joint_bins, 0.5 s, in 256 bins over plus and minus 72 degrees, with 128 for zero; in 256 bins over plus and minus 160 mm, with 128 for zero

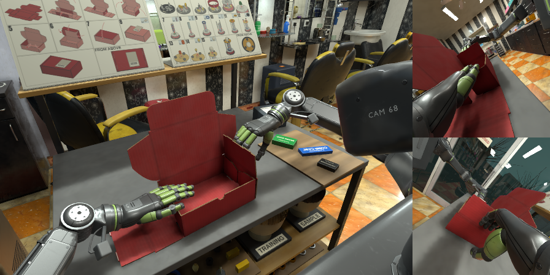R joints 79 51 -65 84 136 -74 -62, 485 -155 954, -2 42 -91, -3 91 42, 58, tips 15 10 124, 21 83 126, 4 83 125, -13 84 121, -28 86 109. L joints 62 58 -65 96 140 -58 -66, 443 137 864, -7 -54 -84, -13 84 -53, 28, tips 49 -106 74, 27 -143 97, 5 -154 102, -17 -145 97, -40 -122 86. Torso joints 285. Base. Camera 11 252 1366, 77 -41 -49, -49 -87 -3

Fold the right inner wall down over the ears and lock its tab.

129 121 122 135 124 141 134 156 128 128 128 128 129 128 128 128 128 128 128 128 128 128 128 128 128 128 128 128 128 128 75 128 128 128 128 128 128 128 128 128 128 128 128 128 128 128 129 128 128 128
